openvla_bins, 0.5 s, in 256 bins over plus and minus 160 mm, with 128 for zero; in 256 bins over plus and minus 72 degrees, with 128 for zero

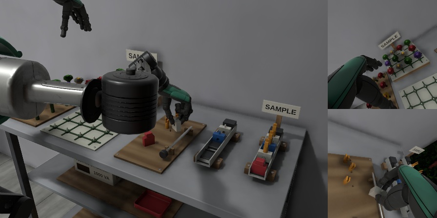R 41 34 929, 3 92 40, 94 -16 30, 11, tips 15 33 124, 23 58 126, 6 59 125, -10 40 59, -21 40 53. L -291 -261 967, 1 90 43, -46 39 -80, 96, tips 15 12 123, 21 -106 124, 4 -106 125, -13 -107 122, -28 -104 102. Base. Camera 514, -1 -90 -43

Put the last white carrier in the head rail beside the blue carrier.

188 140 76 121 82 101 0 128 128 128 128 128 128 128 128 128 127 129 127 128 129 127 128 128 128 128 128 128 255 128 128 128 128 128 128 128 128 128 128 128 128 128 128 128 128 128 128
